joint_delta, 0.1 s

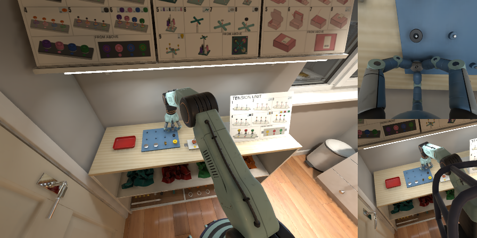R joints 4 52 62 -1 61 -46, 624 -45 17, -4 -2 -100, 73 68 -4, 22, tips 0 -21 132, 15 10 133, -16 9 132. Torso joints 288. Base. Head -25 42. Camera 48 175 666, 67 -31 -67, -42 -91 0

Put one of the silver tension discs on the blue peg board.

R500500500500500500505t500496500i503501500m497501500 B500500500
